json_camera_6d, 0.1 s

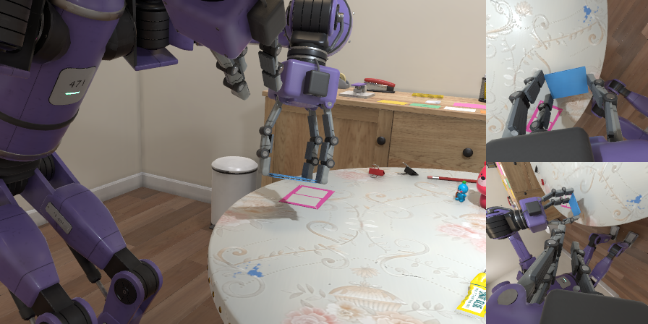R 4 -104 579, 16 41 90, -58 77 -24, 18. L 76 9 762, -15 99 1, -94 -14 -31, 75. Camera 1061, 3 -96 -27
{"right": {"position": [0.004, -0.104, 0.579], "rotation": [0.796, 0.486, -0.361, -0.584, 0.774, -0.245], "gripper": 0.018}, "left": {"position": [0.076, 0.009, 0.762], "rotation": [0.300, 0.058, -0.952, -0.943, -0.135, -0.306], "gripper": 0.075}}

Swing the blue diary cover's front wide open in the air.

{"right": {"position": [0.015, -0.108, 0.596], "rotation": [0.797, 0.485, -0.361, -0.583, 0.775, -0.244], "gripper": 0.018}, "left": {"position": [0.079, -0.014, 0.758], "rotation": [0.231, -0.040, -0.972, -0.948, -0.234, -0.215], "gripper": 0.067}}
